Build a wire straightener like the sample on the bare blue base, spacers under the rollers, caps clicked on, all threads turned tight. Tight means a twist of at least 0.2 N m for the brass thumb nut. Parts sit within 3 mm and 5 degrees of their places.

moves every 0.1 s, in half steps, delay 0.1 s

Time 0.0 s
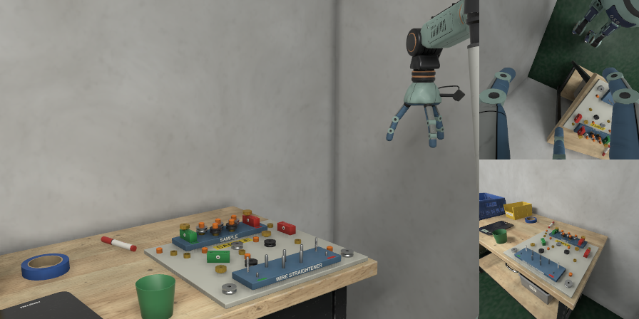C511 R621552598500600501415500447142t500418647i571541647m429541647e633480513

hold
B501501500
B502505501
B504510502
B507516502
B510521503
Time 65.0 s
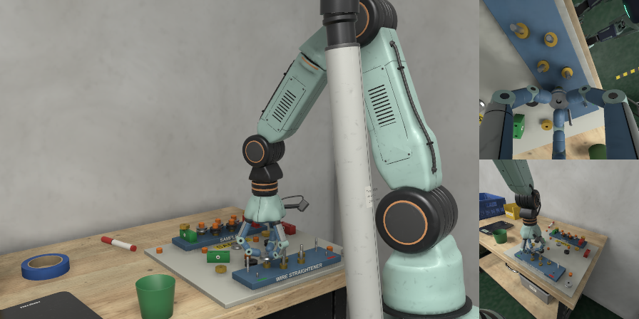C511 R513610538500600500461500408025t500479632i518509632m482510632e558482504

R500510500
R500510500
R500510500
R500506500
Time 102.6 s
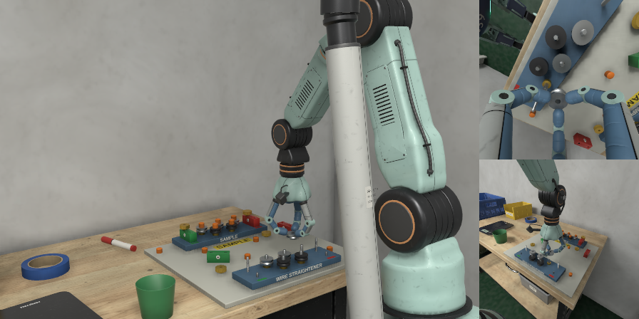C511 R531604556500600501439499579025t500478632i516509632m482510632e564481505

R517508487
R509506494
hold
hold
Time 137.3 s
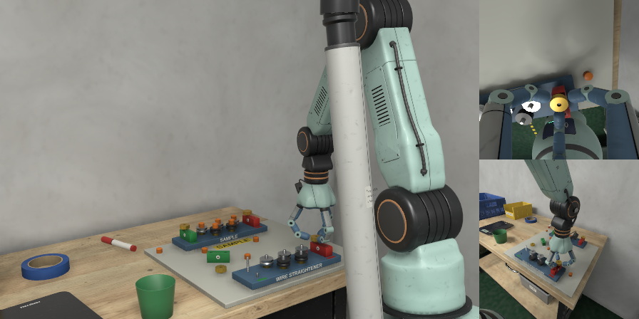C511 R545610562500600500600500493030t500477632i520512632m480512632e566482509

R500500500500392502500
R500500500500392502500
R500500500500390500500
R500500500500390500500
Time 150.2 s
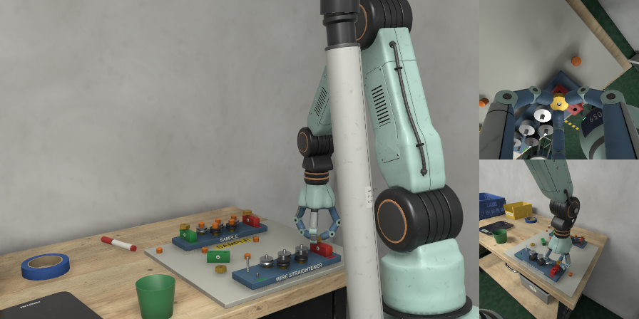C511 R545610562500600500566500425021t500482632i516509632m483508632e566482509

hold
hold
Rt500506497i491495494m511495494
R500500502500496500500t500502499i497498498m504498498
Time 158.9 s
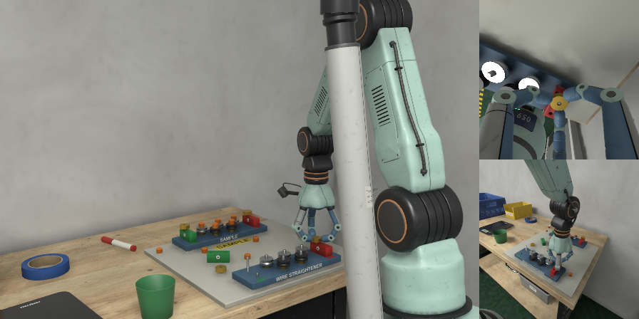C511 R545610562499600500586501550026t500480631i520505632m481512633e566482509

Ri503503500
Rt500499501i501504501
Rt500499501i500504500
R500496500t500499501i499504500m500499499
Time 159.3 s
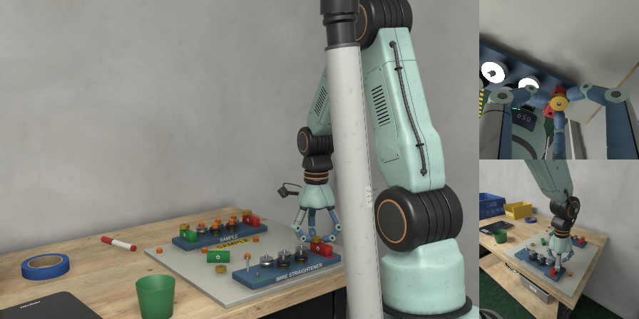C511 R545610562499600500587501550032t500477632i522509632m478513633e566482509

R498488502500498500500t500491501i507507501m493503500
R496476501500490498500t500491502
R482472500500480498500
R451482500500470500500
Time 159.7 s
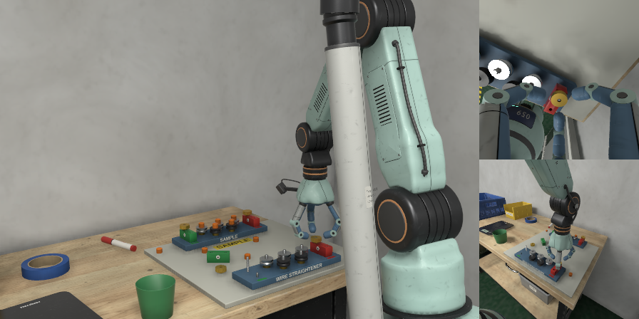C511 R544606562500600500584500555046t500469634i527515633m473515633e566481507

R422496501500464500500t500499500
R408500502500462500500
R406500501500464502500
R406500501500464502500
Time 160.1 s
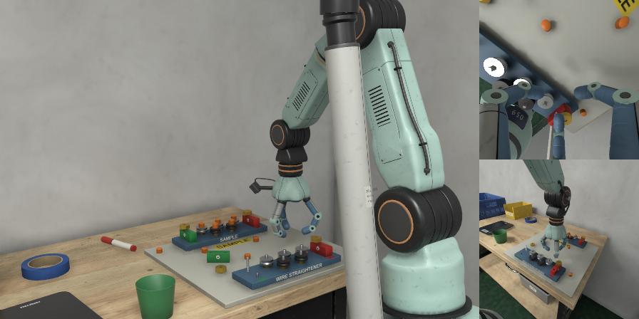C511 R527605562501600500567499575050t500467634i529516633m472516633e562483508

R408502502500462502500
R406502501500462502500
R404504501500462502500
R406508501500462502500
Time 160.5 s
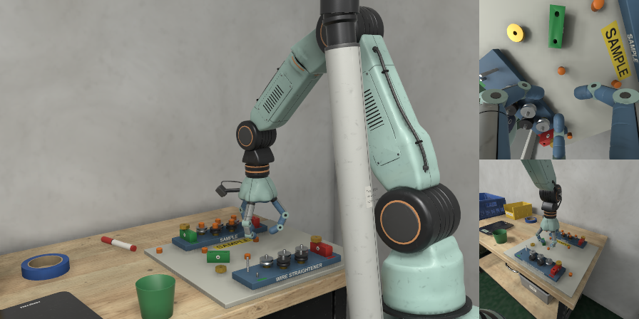C511 R507605562501600500543500590050t500467634i529516633m472516633e554486513

R412514501500464502500
R422520501500464502500
R439524500500464502500
R461526500500472500500
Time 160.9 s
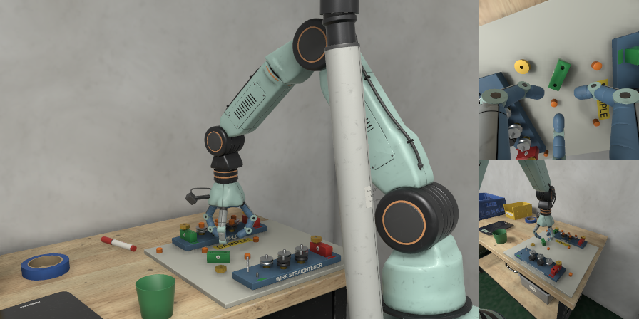C511 R488609562500600500516500599050t500467634i529516633m472516633e543493518

R480522500500482500500
R492516500500490502500
R498508500
hold
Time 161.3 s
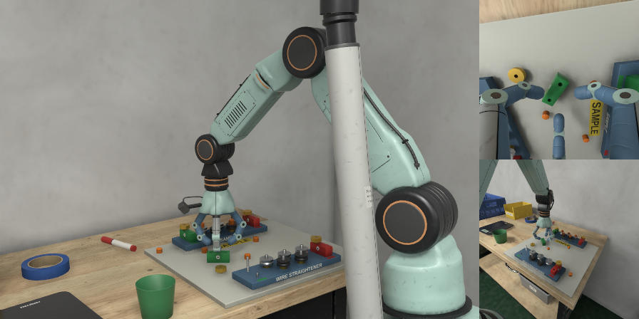C511 R484613562500600499504500600050t500467634i529516633m472516633e538496520

hold
hold
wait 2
R500508500500504500500
R498516500
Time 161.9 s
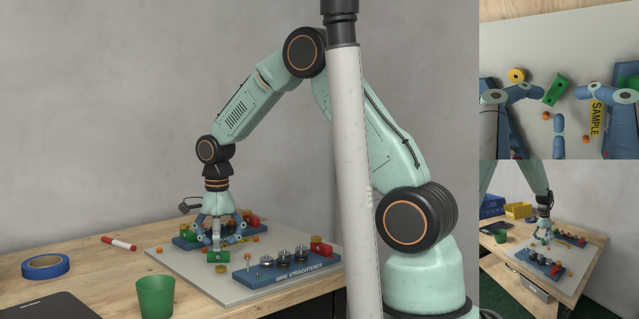C511 R484613562500600500504500600050t500467634i529516633m472516633e538496521

R498518500
R498516500500502500500
R498514500
R500510500
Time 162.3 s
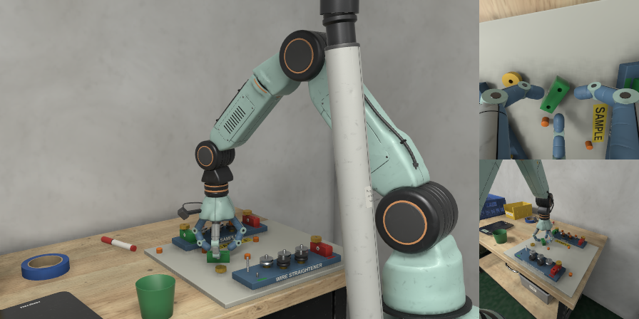C511 R484617562500600500507500600050t500467634i529516633m472516633e536498522

R500508500
R500506500
hold
hold
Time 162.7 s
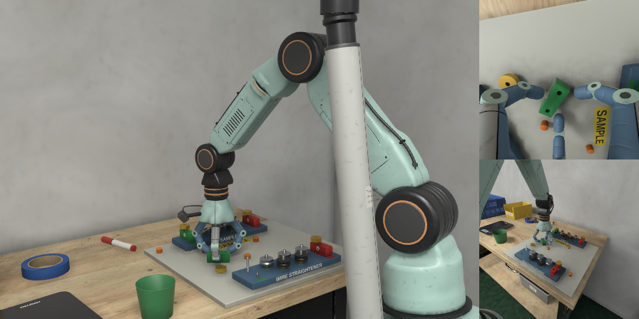C511 R484618562500600500507500600050t500467634i529516633m472516633e535499522

Rt500512499i489494499m510494499
hold
Rm509495499
Rt500512499i489494499m511494499
Rt500505497i496497497m505497497
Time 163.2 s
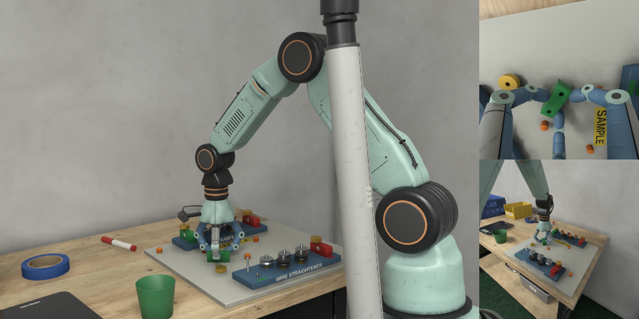C511 R484618562500600500507500600031t500477634i520512633m480512633e535499522

Rt500509494i491493493m509493493
Rt500512490i488490488m512490488
Ri489490490m511490490
Rt500514492i491489493m509489493
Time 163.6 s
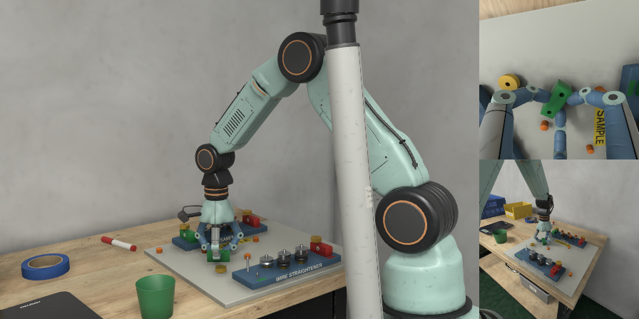C511 R484618562500600500507500600023t500478633i514512630m486512631e535499522

Ri496489496m504489496
Ri499489498m501489498
hold
hold
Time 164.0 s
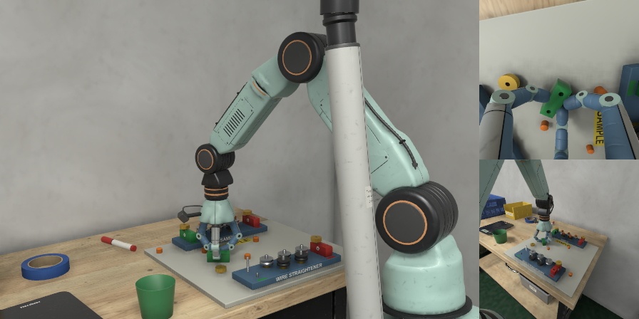C511 R484618562500600500507500600018t500477633i509511629m491511629e535499522

R500494500502506498500t500515490i500488497m500488497
R500484498502516498500
R501464494500524500500
R504446491500530500500t500516489i502488497m498488497
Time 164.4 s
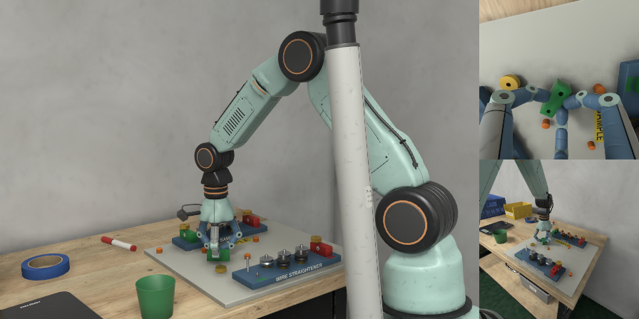C511 R484617562501600501512499599018t500477634i509511629m491511629e536498521

R515438478500532500500
R524440464500532500500
R533454449500532500500i503488497m497487497
R539470440500532500500t500515491i494492493m506492493
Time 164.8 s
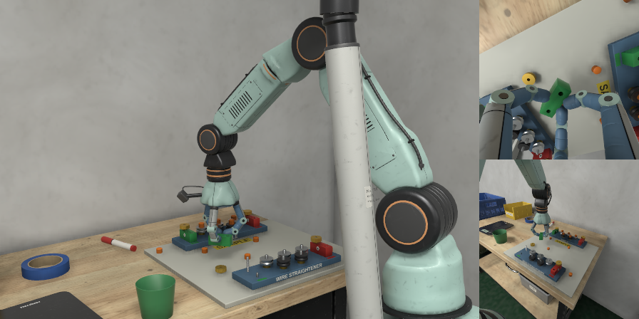C511 R487604557500600501535499594018t500477634i510510629m491510629e543491515

R542486435500532500500
R544496433498532500500
R544500435498532498500
R541502437500532498500
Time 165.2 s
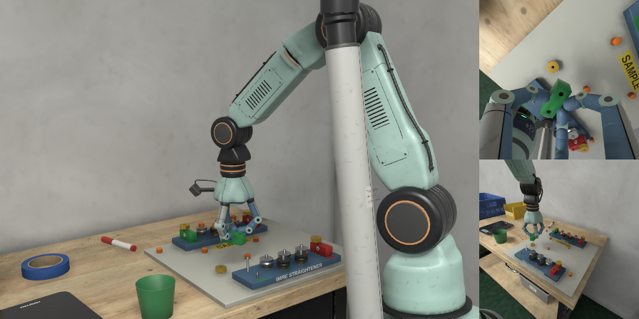C511 R496601544500600501557500582017t500478633i508511628m492511628e553484506

R535504448500532500500
R527506458498532500500
R518506471498528500500
R512506480500520500500
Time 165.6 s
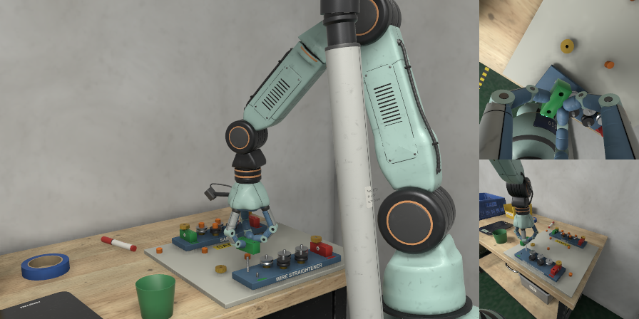C511 R504601532500600501575499566017t500478633i508511628m492511628e560481500

R506508489500510500500
R503506495
hold
hold
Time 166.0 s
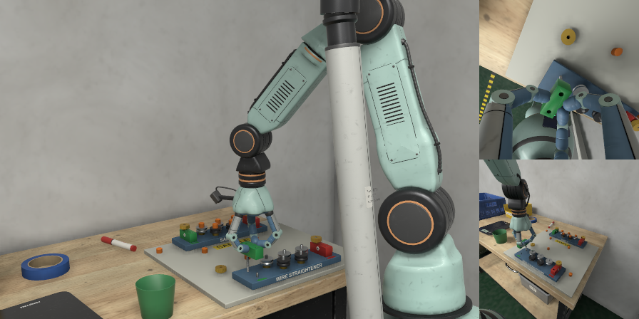C511 R505603529500600501581499559017t500478633i508511628m492511628e561481500

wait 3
R500502502500502500500
R500506502500506500500
R502508500
R502510500
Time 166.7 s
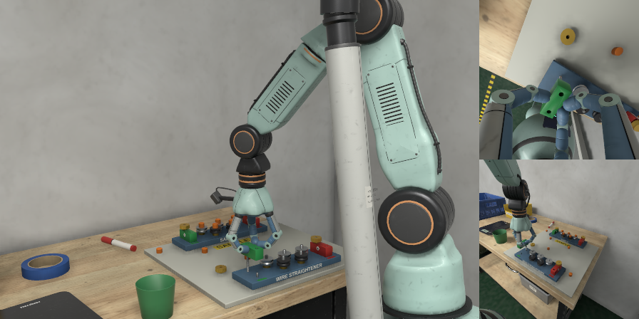C511 R505603529500600501582499558017t500478633i508511628m492511628e560481500

R500510500
R500510500
R500510500
R500510500
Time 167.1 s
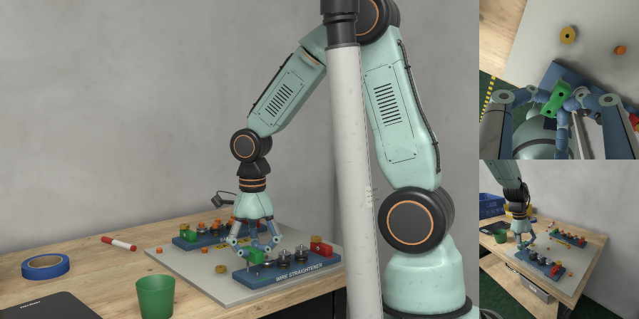C511 R505606529500600500582499557017t500478633i508511628m492511628e559481501

R500510500
R500510500
R500510500
R500510500
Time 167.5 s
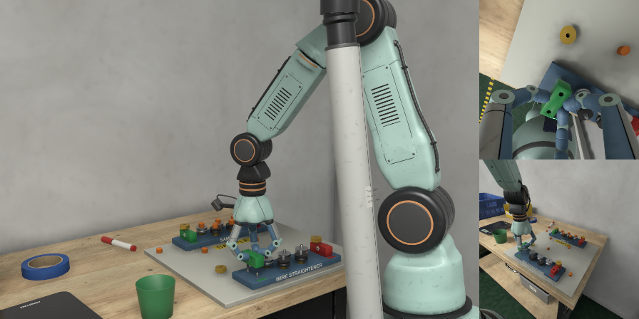C511 R505608529500600501582499557017t500478633i508511628m492511628e558482502

R500510500
R500510500
R500510500
R500510500
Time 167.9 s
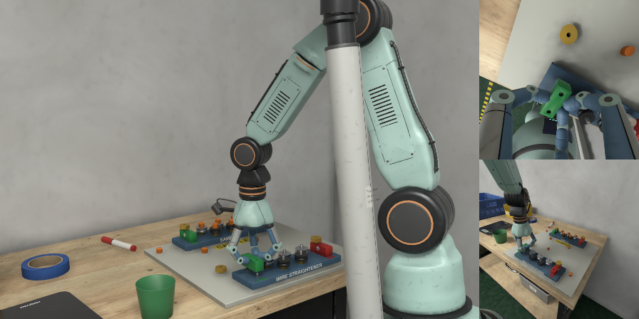C511 R505610529500600501582499557017t500478633i508511628m492511628e556482503

R500510500
R500510500
R500510500
R500510500
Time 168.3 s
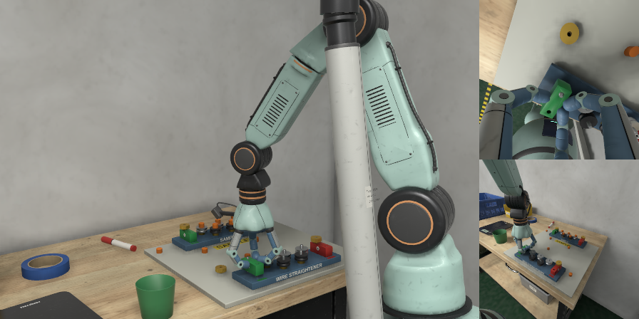C511 R505612529500600501582499557017t500478633i508511628m492511628e554483503

R500508500500502500500
hold
hold
hold
